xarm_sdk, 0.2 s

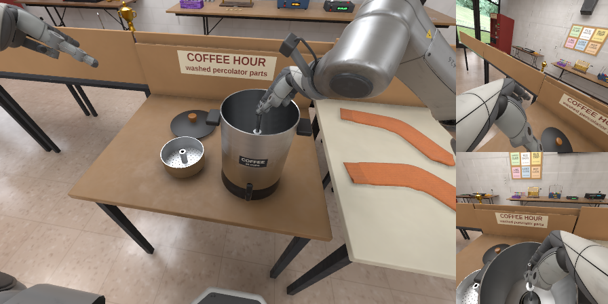R 536 -10 270, 7 55 -83, 99 -13 0, 0, tips 16 38 134, 18 58 136, 7 49 67, -11 47 60. L 518 381 384, 60 -45 -66, -60 -80 0, 73, tips 9 10 133, 17 -111 135, 6 -47 81, -11 -44 71. Camera 133 13 536, 67 10 -73, 15 -99 0
right.set_servo_cartesian([535.5, -9.8, 269.6, -179.9, -33.6, 82.4])
right.set_gripper_position(0)
right.move_thumb(16.4, 37.5, 134.1)
right.move_index(17.6, 57.8, 135.6)
right.move_middle(6.9, 49.0, 67.4)
right.move_ring(-10.8, 46.8, 60.2)
left.set_servo_cartesian([517.9, 381.3, 383.7, 180.0, -48.5, -36.7])
left.set_gripper_position(596)
left.move_thumb(8.7, 10.1, 133.0)
left.move_index(16.8, -110.7, 134.8)
left.move_middle(6.3, -46.9, 80.6)
left.move_ring(-10.7, -43.6, 71.4)

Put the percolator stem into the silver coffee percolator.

right.set_servo_cartesian([535.7, -10.1, 270.3, -179.9, -33.6, 82.3])
right.set_gripper_position(1)
right.move_thumb(16.4, 45.2, 132.1)
right.move_index(18.6, 49.9, 132.8)
right.move_middle(6.9, 48.5, 67.7)
right.move_ring(-10.8, 46.7, 60.5)
left.set_servo_cartesian([517.9, 381.3, 383.7, 180.1, -48.5, -36.8])
left.set_gripper_position(597)
left.move_thumb(8.8, 9.9, 133.1)
left.move_index(16.6, -112.5, 134.8)
left.move_middle(6.3, -46.4, 80.9)
left.move_ring(-10.7, -43.6, 71.3)
